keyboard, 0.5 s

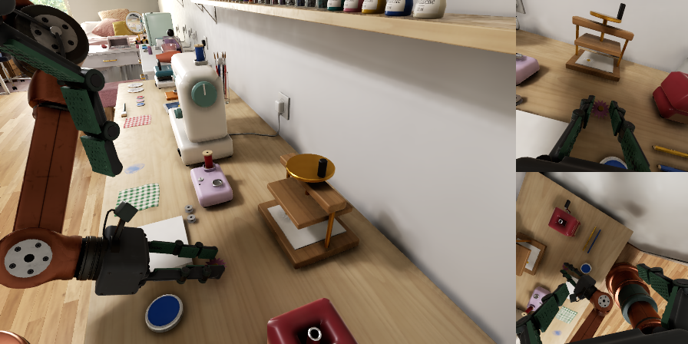R -164 130 130, 0 100 0, -40 0 -92, 138. L -102 426 333, 80 50 34, 39 1 -92, 35. Camera 475, -1 56 83, 100 2 0

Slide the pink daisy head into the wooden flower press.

L> d74 r12 w43 x1
